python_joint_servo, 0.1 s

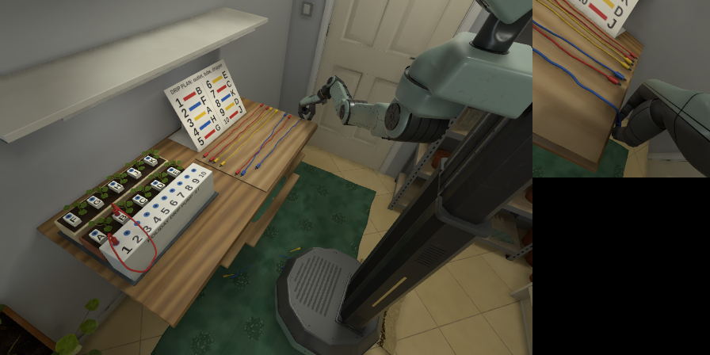R joints 62 54 34 30 -73 -64, 515 -594 796, -7 1 -100, 100 -4 -7, 5, tips 19 39 149, 21 73 150, 8 53 90, -13 48 80. Torso joints 571. Base. Camera 174 675 1613, 27 -64 -72, -88 -47 9
arm.servo_j([1.079, 0.950, 0.594, 0.519, -1.270, -1.124])
arm.gripper.move(0.005)
arm.move_thumb(0.019, 0.039, 0.149)
arm.move_index(0.021, 0.073, 0.150)
arm.move_middle(0.008, 0.053, 0.090)
arm.move_ring(-0.013, 0.048, 0.080)
torso.move(0.571)
base.move(0.000, 0.000, 0.000)

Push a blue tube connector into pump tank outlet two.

arm.gripper.move(0.000)
arm.move_thumb(0.019, 0.043, 0.149)
arm.move_index(0.022, 0.067, 0.150)
